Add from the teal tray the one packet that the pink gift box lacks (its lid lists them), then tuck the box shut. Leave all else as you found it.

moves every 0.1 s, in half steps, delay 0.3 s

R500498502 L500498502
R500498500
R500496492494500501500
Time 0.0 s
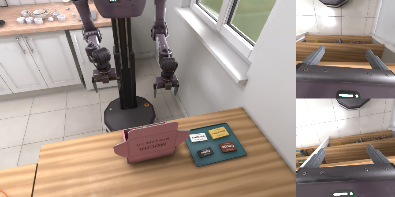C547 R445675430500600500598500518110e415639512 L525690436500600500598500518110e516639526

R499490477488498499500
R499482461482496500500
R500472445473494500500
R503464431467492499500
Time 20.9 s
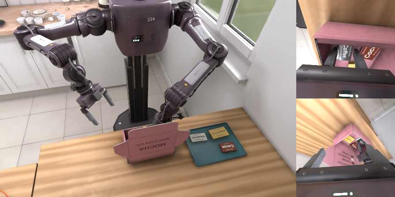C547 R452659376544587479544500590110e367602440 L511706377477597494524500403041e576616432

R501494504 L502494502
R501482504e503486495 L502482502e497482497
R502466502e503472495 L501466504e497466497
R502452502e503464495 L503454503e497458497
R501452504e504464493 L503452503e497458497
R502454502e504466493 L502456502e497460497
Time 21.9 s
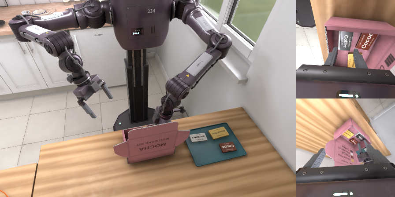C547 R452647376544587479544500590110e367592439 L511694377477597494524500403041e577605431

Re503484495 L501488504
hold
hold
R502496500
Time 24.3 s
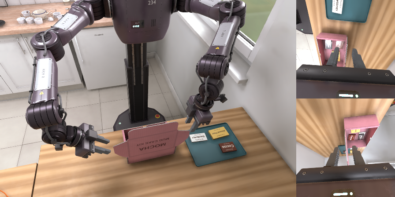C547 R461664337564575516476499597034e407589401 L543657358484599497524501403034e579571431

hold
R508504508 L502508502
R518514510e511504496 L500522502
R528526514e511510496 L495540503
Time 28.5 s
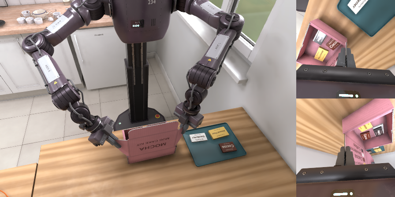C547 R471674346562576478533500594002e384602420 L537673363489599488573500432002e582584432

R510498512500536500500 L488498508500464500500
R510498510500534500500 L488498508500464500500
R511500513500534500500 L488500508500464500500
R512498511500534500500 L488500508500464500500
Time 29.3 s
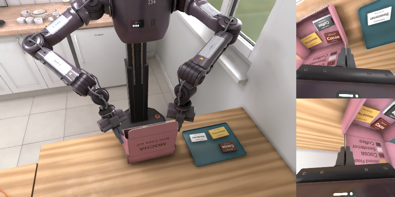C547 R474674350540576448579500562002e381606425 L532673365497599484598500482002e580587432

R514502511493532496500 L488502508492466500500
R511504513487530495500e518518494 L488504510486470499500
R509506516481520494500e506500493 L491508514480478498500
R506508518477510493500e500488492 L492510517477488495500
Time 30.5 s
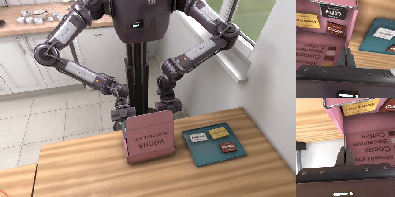C547 R476679358518547414598497519002e392613419 L526678371513586452596502529002e582595434

R502510511480500496500e521542523 L499512512482500496520e507504506
R501504506488500497500e513524513 L500506508490500498500e502500500
Le500498500
hold
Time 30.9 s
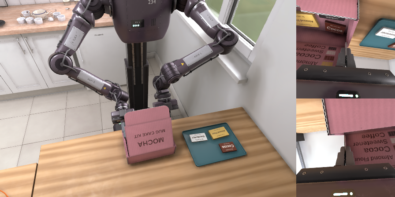C547 R475683361520524405598497520002e401624421 L525683374518571432596503529002e585604439

R502498502
hold
hold
hold
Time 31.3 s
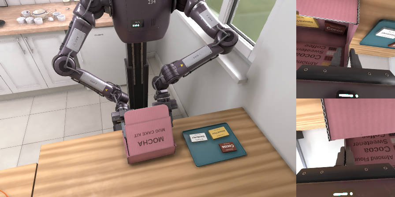C547 R475684361521520404598496520002e403626422 L525684375519568429596503528022e586604440

hold
hold
R502500500 L500500500
R500500498
L500498500
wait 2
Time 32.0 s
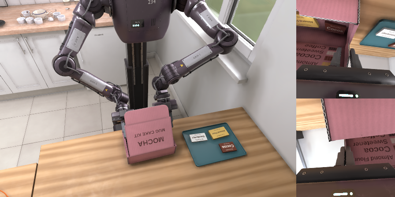C547 R476684361521520404598496520002e403626422 L525684375519568429596503528022e585604440

R502498502 L501498504
L499490512e508510510
L497480524500502498500e516522520
L493462541501504496500e516534530
L491450549501506496500e515542536
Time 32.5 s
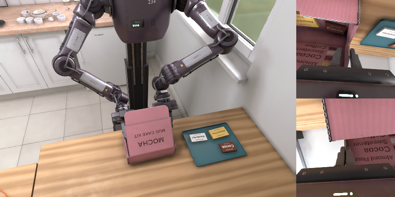C547 R476684361521520404598497520002e403626422 L525684375519568429596503528022e585604440

L497466532501504496500e504522517
L499488512e492498492
L500494502502502498519e490484481
L506484501510510492500e495500495
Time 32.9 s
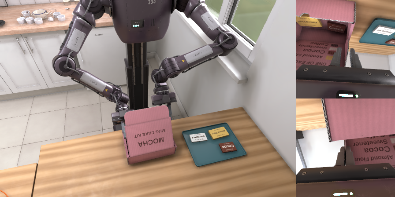C547 R476684361521520404598496520002e403627422 L523678381518568429597502526022e589611446

L514470503518516485500e493514505
L518468504522520482500e491500494
L516470500522522482500e494438462
L519470496521520480500e495408450
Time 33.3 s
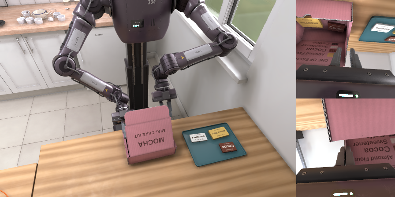C547 R476684361521520404598497520002e403627422 L523673383517570431598497521022e588611445

L520470494523520480500e494412462
L519472496524520483500e497420475
L521472499522520482500e496424481
L519470498523520480500e488432481
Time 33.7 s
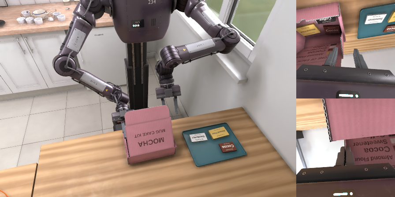C547 R476684361520519404598497520002e403627422 L527667383517578440598481504041e587601439

L519470498523520480500e485438484
L519470498522520482500e486440489
L519472498522522482500e485440493
L517472496522522482500e477444491
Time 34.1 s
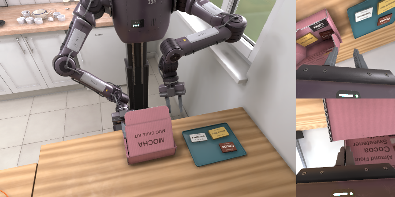C547 R476684361520519404598497520002e403627422 L531662382520585451594470486041e585584434

L513470495520522482500e477450493
L506472493518524484500e469452491
L496476491518526485500e461456489
L481480485515528487500e454460488
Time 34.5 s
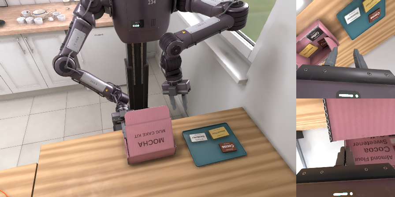C547 R476684361520519404598497520002e403627422 L536655381526590464584461463041e582571432

L463484482510532490500e449462489
L443492479505534495500e447470488
L430498476500534498500e452486487
L423500477498536500500e456502486
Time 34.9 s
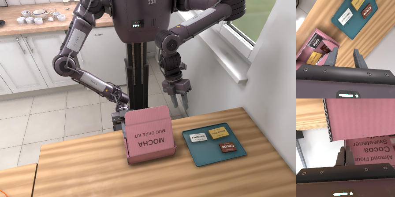C547 R476684361520519404598497520002e403627422 L535649378530591470569458441041e574560430

L421500476500536502500e459504489
L422500474500536502500
L425500477498534500500
L429508488500532500500
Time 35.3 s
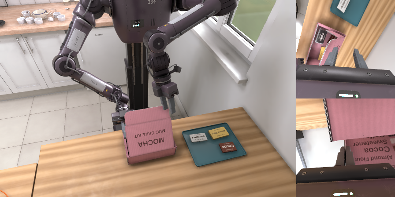C547 R476684361520519404598497520002e403627422 L520649372524591465550458424041e563556428

L436514502500528502500
L458524523500516502500
L481534541
L493548539
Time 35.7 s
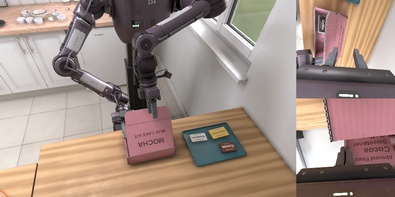C547 R476684361520519404598497520002e403627422 L505649367515591460531458415041e554558426

L496558528e489526493
L500560508500500500500
L503556495
L507542489
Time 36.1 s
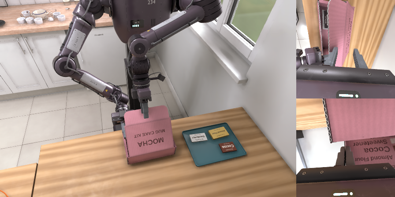C547 R475685361520518404598497520002e403627422 L496657373510591459522458412041e551562424

L506526491
L505514495
hold
hold
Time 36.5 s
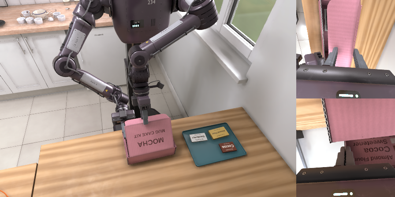C547 R475684361520519404598497520002e403627422 L496667372510591459522458412041e549567423

L502488511
L500476518
L500468518
R501498504498500500514 L501468515
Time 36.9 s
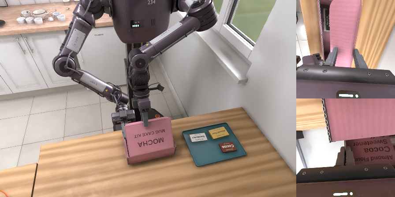C547 R475684361520519404598497520002e403627422 L496669371510591459522458412041e549568423

L502480509
L503492505
hold
R502498502
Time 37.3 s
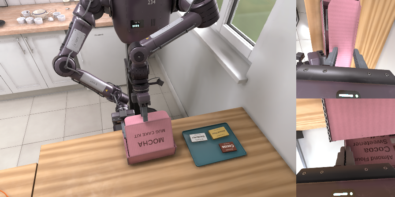C547 R476684361520519404598496520002e403627422 L496663374510591459522458412041e550565424

hold
R501498504502500502500
R497498514505498503500
R494498527509498504500e475492513
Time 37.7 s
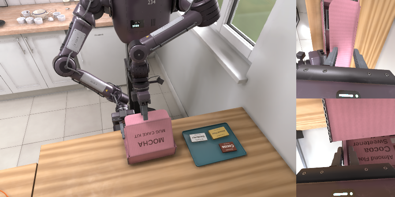C547 R476684361520519404598496520016e403627422 L496662375510591459522458412041e550564424

R487498548517496508500e456486521
R477496558525492510500
R459492536529488508500
R443488506531486507500
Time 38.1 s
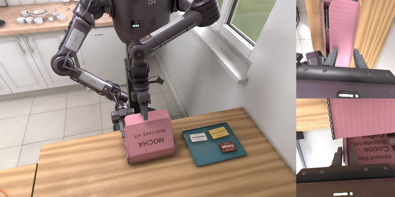C547 R475684364521523405598498521016e400626424 L496662375510591459522458412041e550564424

R438488484534486505500
R444488473534486504540
R461492463534488505540
R477496454534488505540
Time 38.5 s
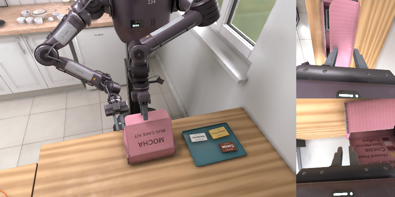C547 R466683371526544414596499528016e383612427 L496662375510591459522458412041e550564424

R492500443533488507540
R503502439535486510540
R512502437535486510540e540494441
R514504436535488510540
